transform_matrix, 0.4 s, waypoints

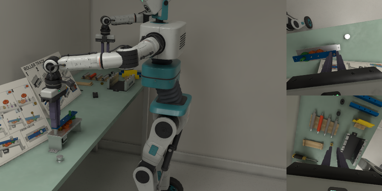R 515 -309 184, 0 0 -100, -98 -22 0, 20. L 343 646 120, 0 0 -100, -4 100 0, 16. Base. Camera -357 1781 719, 25 -91 -33, -96 -28 4
right matrix: 0.216 -0.976 0.000 0.515 -0.976 -0.216 0.002 -0.309 -0.002 -0.001 -1.000 0.184; gripper: 0.020
left matrix: -0.999 -0.038 -0.003 0.343 -0.038 0.999 -0.001 0.646 0.003 -0.001 -1.000 0.120; gripper: 0.016
base: 0.000 0.000 0.000

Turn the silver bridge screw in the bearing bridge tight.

right matrix: 0.216 -0.976 0.000 0.514 -0.976 -0.216 -0.002 -0.310 0.002 0.000 -1.000 0.184
left matrix: -0.999 -0.033 -0.003 0.342 -0.033 0.999 0.000 0.646 0.003 0.000 -1.000 0.120; gripper: 0.002
